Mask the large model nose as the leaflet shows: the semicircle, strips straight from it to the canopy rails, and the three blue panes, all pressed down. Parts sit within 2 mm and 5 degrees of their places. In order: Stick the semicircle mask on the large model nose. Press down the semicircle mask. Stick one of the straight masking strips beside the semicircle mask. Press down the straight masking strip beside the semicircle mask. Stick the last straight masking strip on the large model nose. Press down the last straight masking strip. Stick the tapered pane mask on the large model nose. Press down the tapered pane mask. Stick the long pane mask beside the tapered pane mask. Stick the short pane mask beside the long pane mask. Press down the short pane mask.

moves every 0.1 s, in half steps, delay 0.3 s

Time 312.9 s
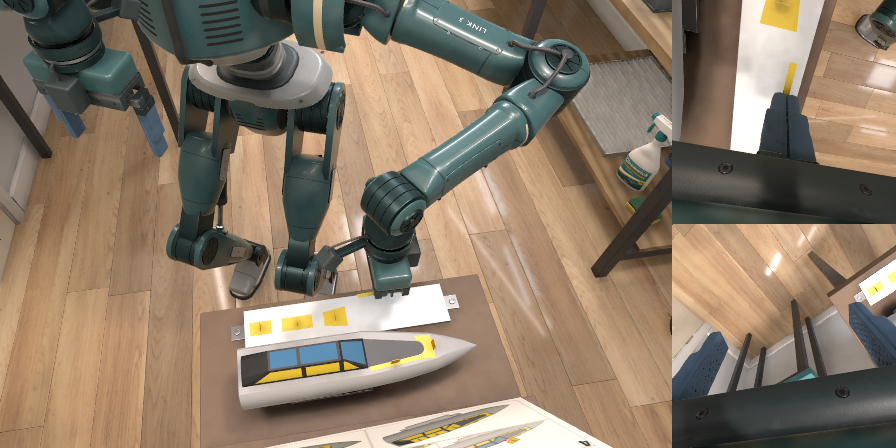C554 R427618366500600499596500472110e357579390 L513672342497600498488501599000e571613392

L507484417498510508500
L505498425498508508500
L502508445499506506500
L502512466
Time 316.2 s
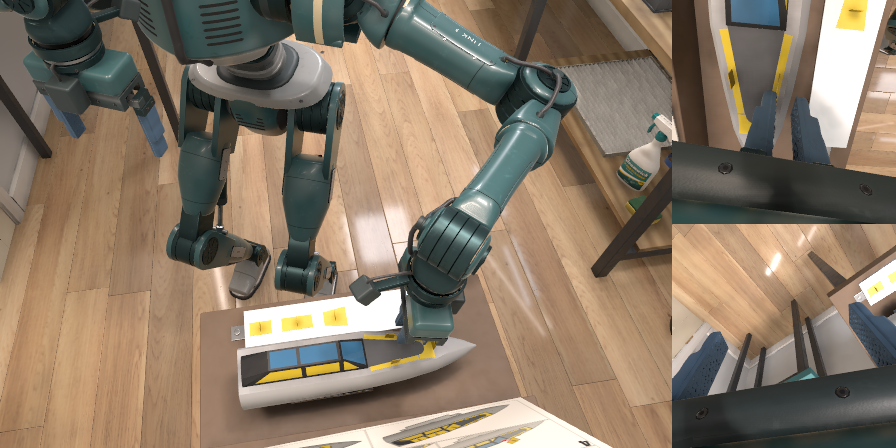C554 R427618366499600499596500472110e357579390 L519665321485599497499503600015e566621386

L497462505498516498500
L485466511498530498500
L474478515498538498500
L465490519498540498500
L460496522499540496500
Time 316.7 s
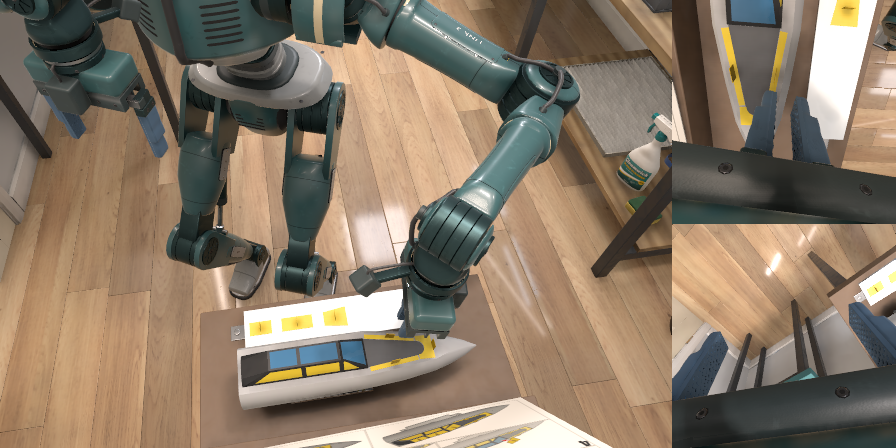C554 R427618366499600499596500472110e357579390 L519661322486599498504503600015e567619386

L460498522497540495500e485520486
L460500522497540497500
L460502522498538498500
L460504522499538496500
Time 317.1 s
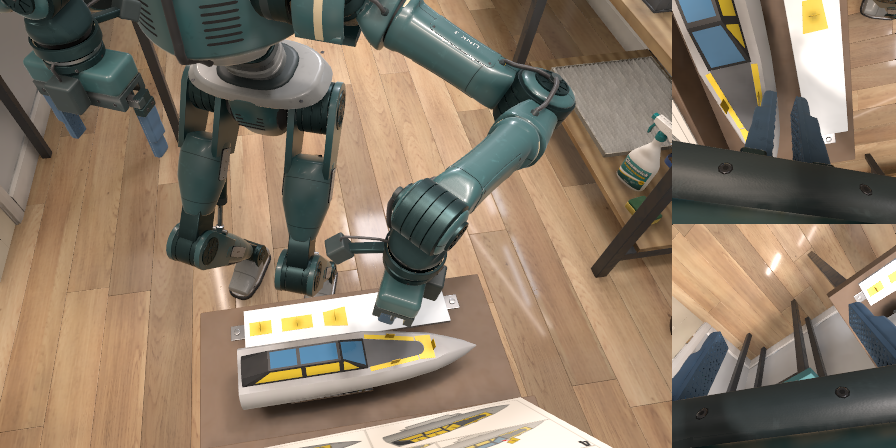C554 R427618366499600499596500472110e357579390 L512658327489599500536504593015e564622382

L461508520499538496500e491500486
L465518521498538498500e492496488
L469524520497540497500
L474532515497540497500
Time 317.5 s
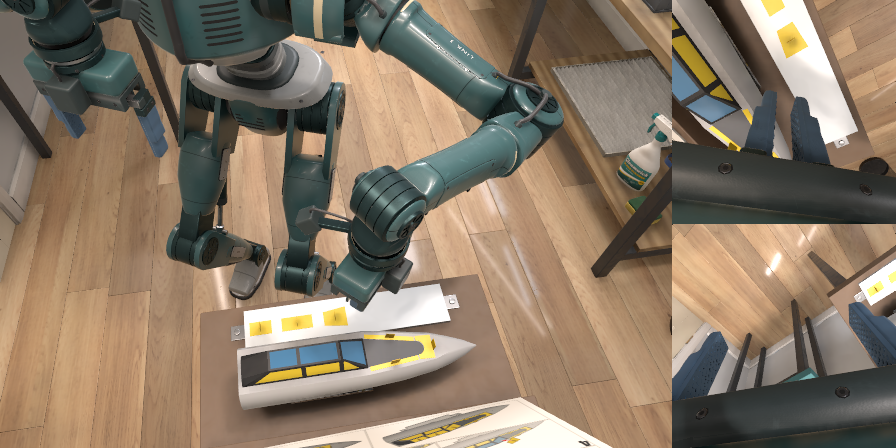C554 R427618366499600499596500472110e357579390 L503658331492600501561504579015e560624379

L479538512499540496500
L486542507499538496500
L493544503498538498500
L498544502497538497500
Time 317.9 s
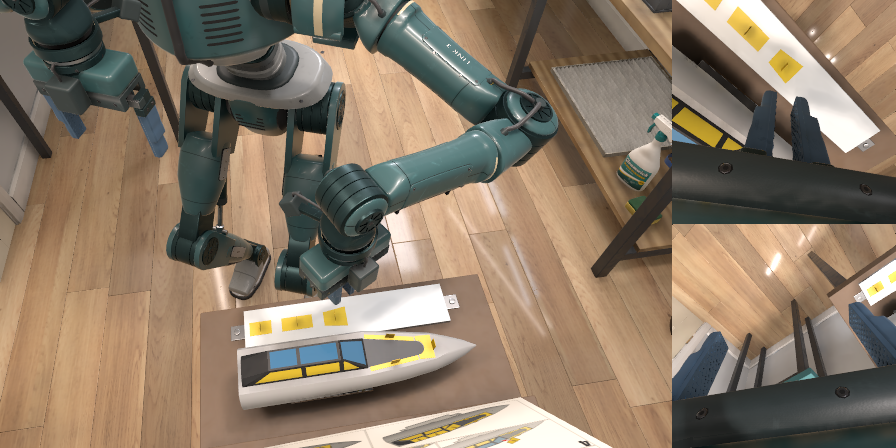C554 R427618366499600499596500472110e357579390 L497664335495600501581504558015e558627378

L500544500497538497500
L500540500498536498500
L500534500498530498500
L500520500498518498500
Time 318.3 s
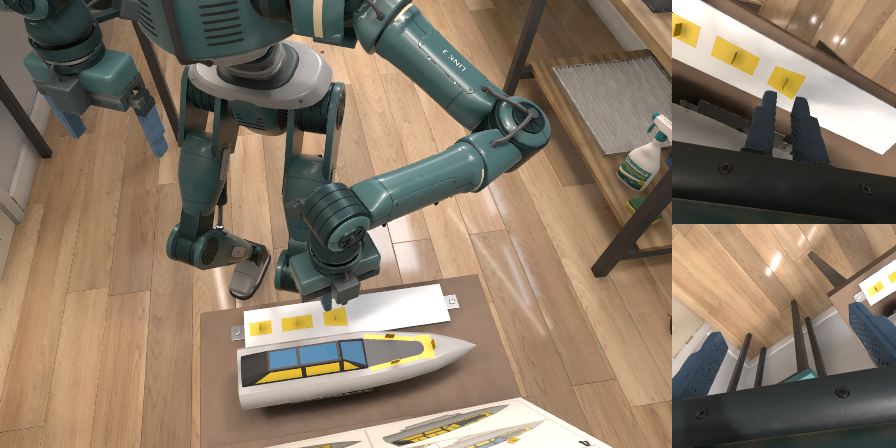C554 R427618366499600499596500472110e357579390 L496672335497600500593502536015e558628378

L500508500
hold
hold
hold
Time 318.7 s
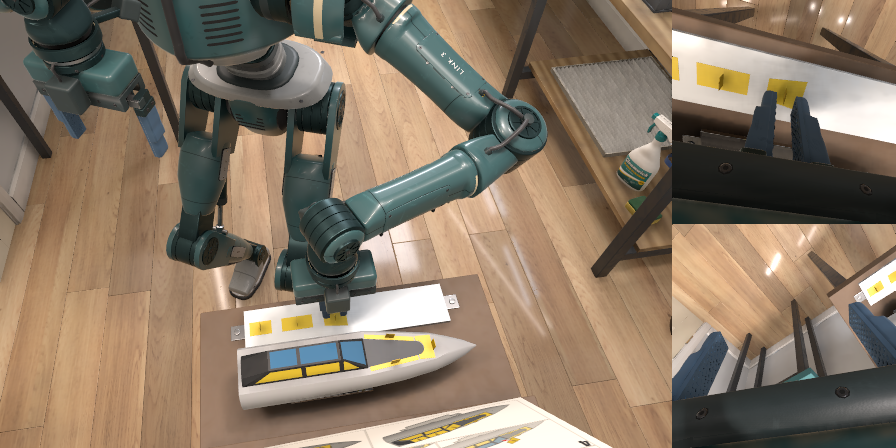C554 R427618366499600499596500472110e357579390 L495679335500600499599501515015e557630378

L502506500
L502512500
L502514500
L500514500
L500512500
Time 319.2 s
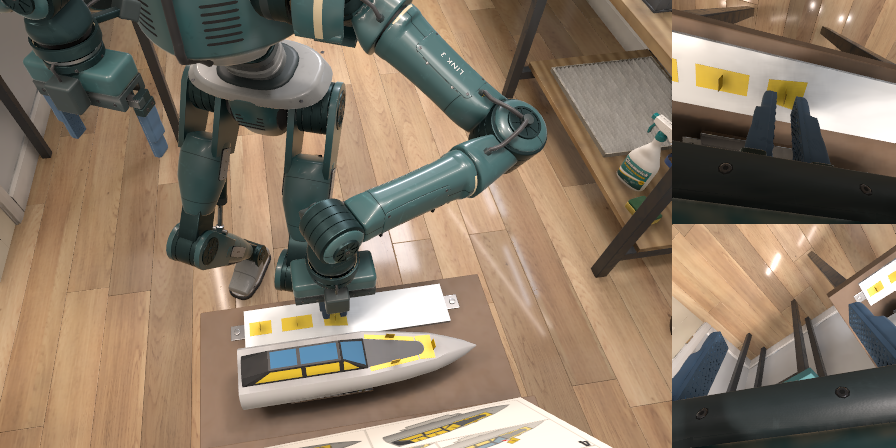C554 R427618366499600499596500472110e357579390 L496680336500600499599501515015e558630379

L500508500
hold
hold
L500500500500500500485
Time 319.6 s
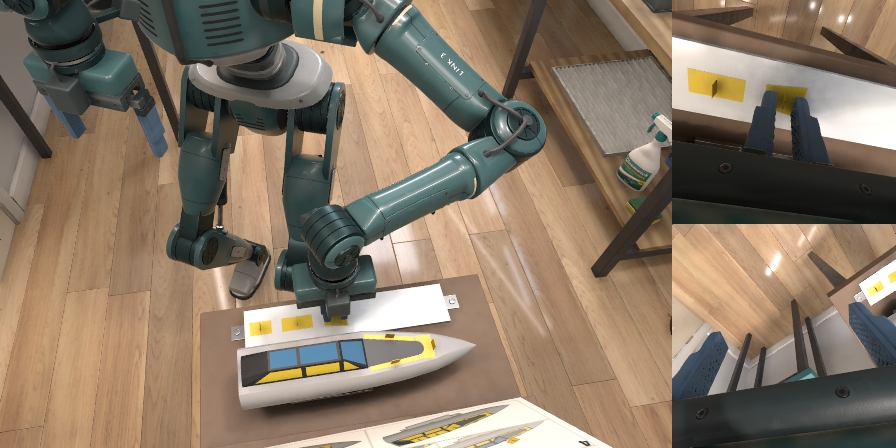C554 R427618366499600499596500472110e357579390 L496683336499600499599501515015e557631379

hold
hold
hold
hold
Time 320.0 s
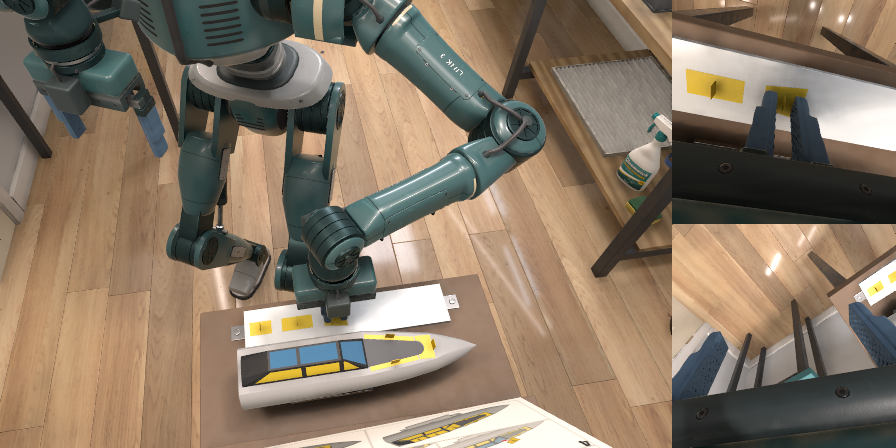C554 R427618366499600499596500472110e357579390 L496683336499600499599501515005e557631379

hold
L500488500
L500474500500500502500
L500456500498500510500
L500444500497500520500
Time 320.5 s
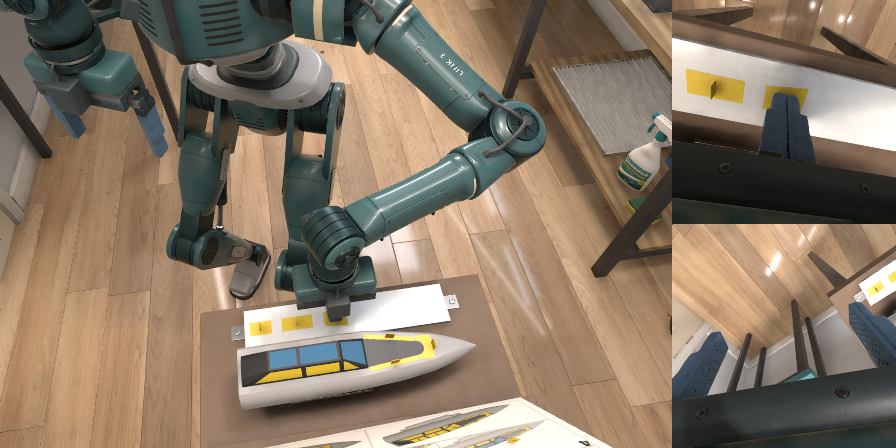C554 R427618366499600499596500472110e357579390 L496683336500600499599501515000e557631379

L501430496496500526500
L502422490495500532500
L510424476494500534500
L518436459494500534500
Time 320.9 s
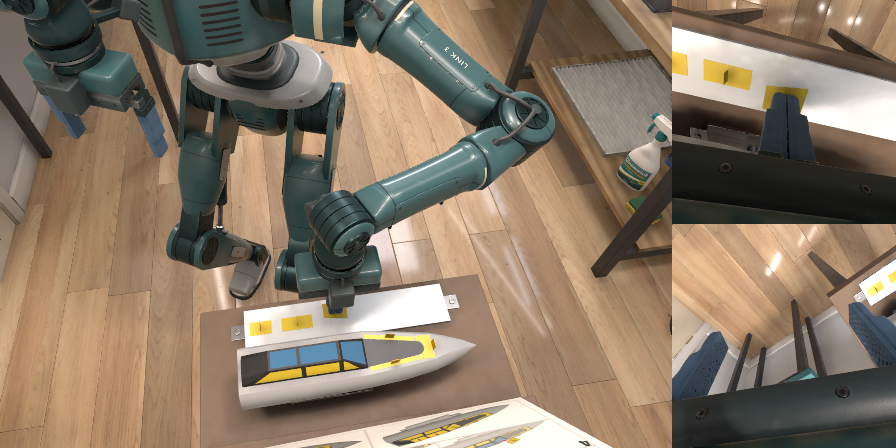C554 R427618366499600499596500472110e357579390 L496673336490599498598510515000e562624382

L526458438494500534500
L531478429494500534500
L528492431495500530500
L522500437496500526500
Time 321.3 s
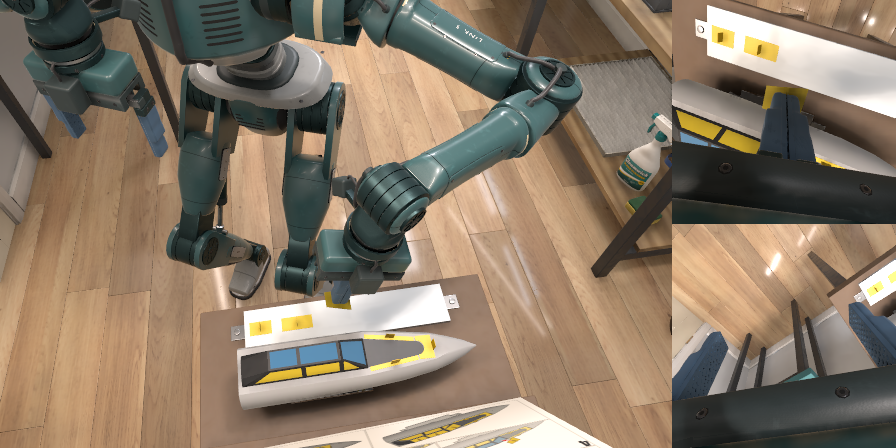C554 R427618366500600499596500472110e357579390 L498659331470595494594531514000e567617386

L512508456497500520500
L503512476497500514500
L500508490
L499502496
